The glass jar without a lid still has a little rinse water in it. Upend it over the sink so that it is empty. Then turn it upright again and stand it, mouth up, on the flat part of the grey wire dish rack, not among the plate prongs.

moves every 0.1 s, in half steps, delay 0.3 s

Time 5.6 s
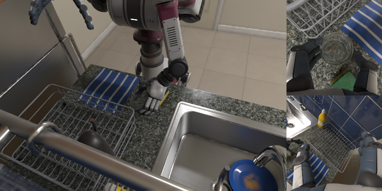C551 R434561376501553415414457472126t500425645i523574647m500574647r477574647e388531491 L479655365433571479471500596070t500547645i523467647m500460646r477462646e507542411

L500480500r500517497e518482511
L500462500e536466521
L500448500e535462531
L502452500e521468531
L500468500e510480523
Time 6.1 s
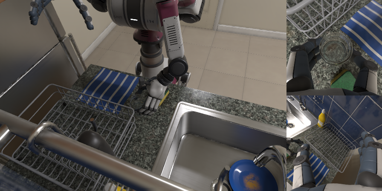C551 R434562376501553415414457472126t500425645i523574647m500574647r477574647e388531491 L479653365433571479471500596068t500546645i523467646m500460646r477463646e508541412

L500484498
hold
hold
hold
L508486497
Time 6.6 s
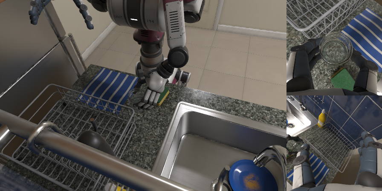C551 R434562376501553415414457472126t500425645i523574647m500574647r477574647e388531491 L479644365433571479471500596068t500546645i523467646m500460646r477463646e513534418

L517474489
L535458475
L553446462
L571440449500498500500e539486504
L584444441e538492494
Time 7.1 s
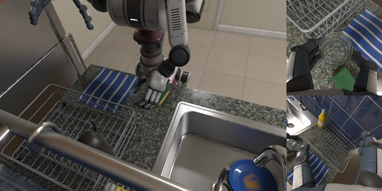C551 R434561376501553415414457472126t500425645i523574647m500574647r477574647e388531491 L480641364433571479471500596068t500546645i523467646m500460646r477463646e515533419

L589452436e542500482
L591460436500498498500e544506473
L593466433e546510467
L593468433e549514462
L595474433500498500500e550522458
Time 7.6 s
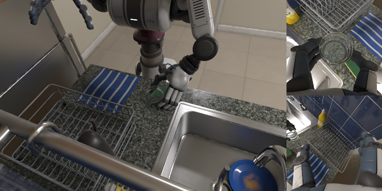C551 R434561376501553415414457472126t500425645i523574647m500574647r477574647e388531491 L499627351433571479470500595068t500546645i523467646m500460646r477463646e526530418

L597478433500496500500e552526458
L595480431502492502500e552532456
L589480436509486505500e548534456
L570486453530464512500
L544492469552442521500
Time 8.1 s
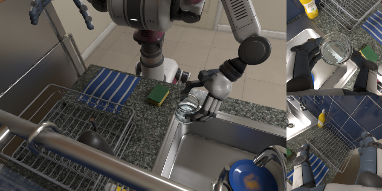C551 R434562376501553415414457472126t500425645i523574647m500574647r477574647e388531491 L525620333434572478468499595068t500546645i523467646m500460646r477463646e539535408

L518496485561432527500
L503498495562430533500
L500500502562432537500e497508492
L500500502563434541500
L500502500564438547500
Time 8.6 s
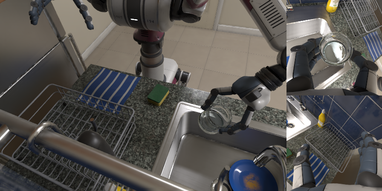C551 R434562376501553415414457472126t500425645i523574647m500574647r477574647e388531491 L540616322432570477439465571068t500546645i523467646m500460646r477463646e546542399

L502502502564442551500
L503504504565448555500e532516487
L502502502564454559500
L500502500564460563500
L502504500562466565500e551530486
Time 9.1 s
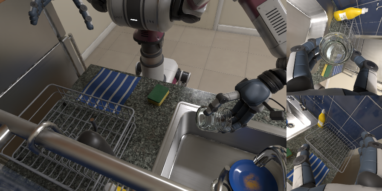C551 R434562376501553415414457472126t500425645i523574647m500574647r477574647e388531491 L540616322423558472439421505068t500546645i523467646m500460646r477463646e549545397

L502504502563474567500
L500504502561480570500
L502504500559488572500e560550483
L502506502555496573500
L500506500543504572500
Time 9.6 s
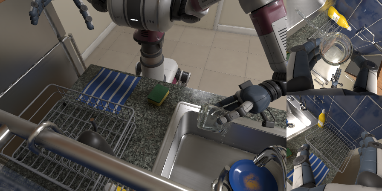C551 R434562376501553415414457472126t500425645i523574647m500574647r477574647e388532491 L540617322409524466504423436068t500546645i523467646m500460646r477463646e562551394

L498506500531508570500e571580489
L500506500517508558500e570578497
L500504500503504544500e563574503
L500500500496502529500
L500502500496500515500e525534502
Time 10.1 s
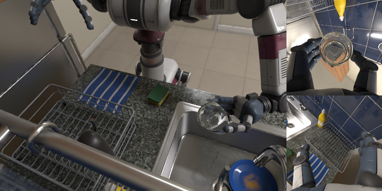C551 R434562376501553415414457472126t500425645i523574647m500574647r477574647e388532491 L540617322409478466539475412068t500546645i523467646m500460646r477463646e579568390

L498498498497500507500
hold
hold
hold
hold
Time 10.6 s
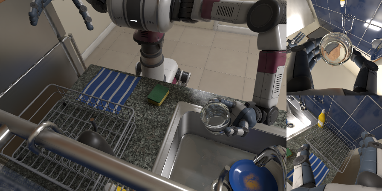C551 R434562376501553415414457472126t500425645i523574647m500574647r477574647e388532491 L540617322416456467543485411068t500546645i523467646m500460646r477463646e589581390

hold
hold
hold
hold
hold
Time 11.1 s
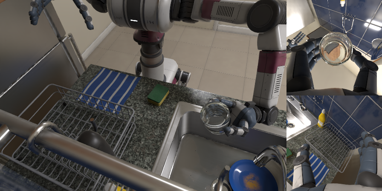C551 R434561376501553415414457472126t500425645i523574647m500574647r477574647e388532491 L540617322416456468542485411068t500546645i523467646m500460646r477463646e589581390

hold
hold
hold
L500498500498500498500
L500498500493496491500
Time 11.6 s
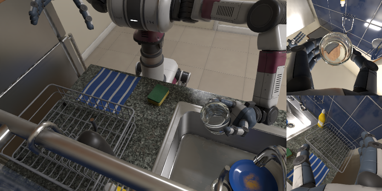C551 R434561376501553415414457472126t500425645i523574647m500574647r477574647e388532491 L540617322416456468542485411068t500546645i523467646m500460646r477463646e589581390

L500498500485490482500
L500496502470484464500
L500496502454480448500
L500494500442480436500e478434517
L500494500437482429500
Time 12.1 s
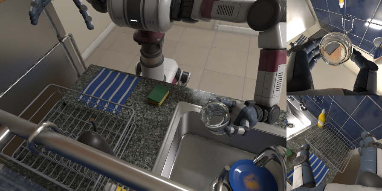C551 R434562376501553415414457472126t500425645i523574647m500574647r477574647e388532491 L540617322415460467544477413068t500546645i523467646m500460646r477463646e589579391

L500494500432490425500
L498494500432500425500e458434516
L488494502432512427500
L474494504433520429500e439444509
L456494507433530433500e430450506
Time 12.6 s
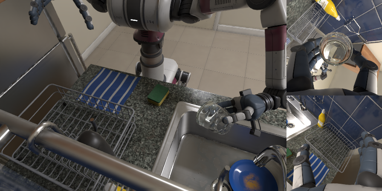C551 R434561376501553415414457472126t500425645i523574647m500574647r477574647e388532491 L540617322406495465524418448068t500546645i523467646m500460646r477463646e584562396

L440494507436538437500e426454507
L425492509439546442500e422458508
L415494515439550446500e417462511
L409496516440554452500
L409496514441558458500
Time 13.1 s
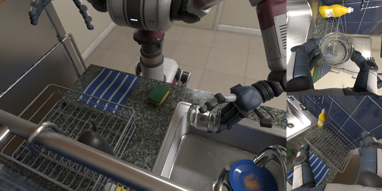C551 R434562376501553415414457472126t500425645i523574647m500574647r477574647e388531491 L532617323410536475461408509068t500546645i523467646m500460646r477463646e567548399

L407494514442562464500
L407494516443564470500
L404496519442568476500e442492507
L401498517445568484500e446498504
L396498520456560490500
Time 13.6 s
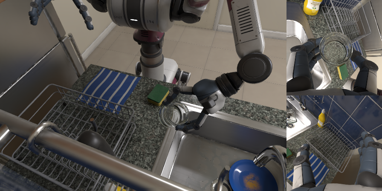C551 R434562376501553415414457472126t500425645i523574647m500574647r477574647e388531491 L509616327423563490452453574068t500546645i523467646m500460646r477463646e547540402

L390498521469550497500
L386498521482536501500
L384498524494526501500
L383498526500518500500e435520496
L385500525500514502500e431522500
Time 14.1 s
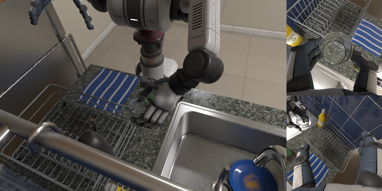C551 R434562376501553415414457472126t500425645i523574647m500574647r477574647e388531491 L482616332430571502500497600068t500546645i523467646m500460646r477463646e533540402

L386506525500510502500
L396516522
L420532516
L447542512
L473538506
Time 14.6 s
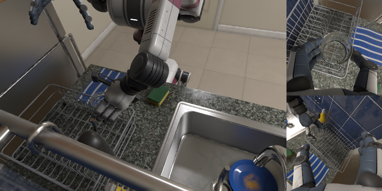C551 R434562376501553415414457472126t500425645i523574647m500574647r477574647e388531491 L451616339431571513518500598068t500546645i523467646m500460646r477463646e516546401

L488528502
hold
L500504502
hold
hold
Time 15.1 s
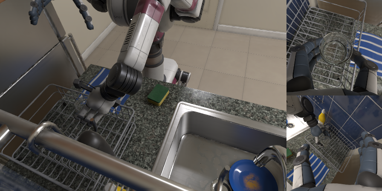C551 R434562376501553415414457472126t500425645i523574647m500574647r477574647e388531491 L437625342431571513518500598068t500546645i523467646m500460646r477463646e509551400

hold
L498506498
L495518497
L491540497500502500500
L488556500
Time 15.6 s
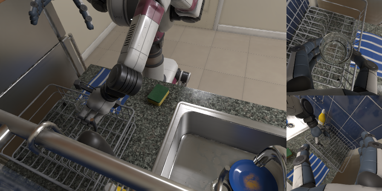C551 R434562376501553415414457472126t500425645i523574647m500574647r477574647e388531491 L437626342431571513518500598068t500546645i523467646m500460646r477463646e509551400

L486566502e485532484
L484566504e480532489
L486556504e486528490
L490542503
L496530503
